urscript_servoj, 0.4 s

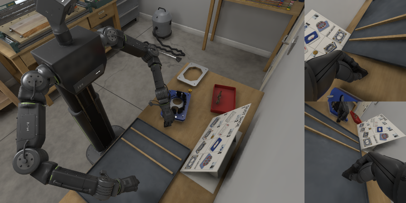R joints 52 48 -71 75 98 -47 -51, 552 -234 946, 0 0 -100, 46 89 -1, 5, tips 12 30 105, 21 46 106, 5 48 106, -8 36 47, -18 35 43. L joints 26 47 -57 99 36 -42 20, 479 179 889, 0 0 -100, -86 51 0, 6, tips 12 -27 105, 20 -46 106, 5 -47 105, -8 -33 55, -18 -33 50. Torso joints 884. Base. Camera 813 -342 1873, -41 48 -78, 80 59 -5
servoj([0.9129, 0.8386, -1.2354, 1.3082, 1.7044, -0.8263, -0.8985]) # right
rq_move(239) # right
set_thumb([0.012, 0.030, 0.105]) # right
set_index([0.021, 0.046, 0.106]) # right
set_middle([0.005, 0.048, 0.106]) # right
set_ring([-0.008, 0.036, 0.047]) # right
set_little([-0.018, 0.035, 0.043]) # right
servoj([0.4550, 0.8277, -0.9964, 1.7346, 0.6307, -0.7319, 0.3472]) # left
rq_move(235) # left
set_thumb([0.012, -0.027, 0.105]) # left
set_index([0.020, -0.046, 0.106]) # left
set_middle([0.005, -0.047, 0.105]) # left
set_ring([-0.008, -0.033, 0.055]) # left
set_little([-0.018, -0.033, 0.050]) # left
set_torso([0.884])
set_base([0.000, 0.000, 0.0000])

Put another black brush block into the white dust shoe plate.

rq_move(255) # right
set_thumb([0.014, 0.040, 0.102]) # right
set_index([0.019, 0.040, 0.104]) # right
set_middle([0.005, 0.044, 0.104]) # right
set_ring([-0.009, 0.036, 0.047]) # right
servoj([0.4699, 0.8535, -0.9837, 1.7889, 0.6493, -0.7738, 0.3581]) # left
rq_move(255) # left
set_thumb([0.013, -0.039, 0.102]) # left
set_index([0.018, -0.040, 0.104]) # left
set_middle([0.005, -0.043, 0.103]) # left
set_ring([-0.008, -0.033, 0.052]) # left
set_little([-0.017, -0.033, 0.047]) # left
set_base([0.000, 0.000, 0.0001])
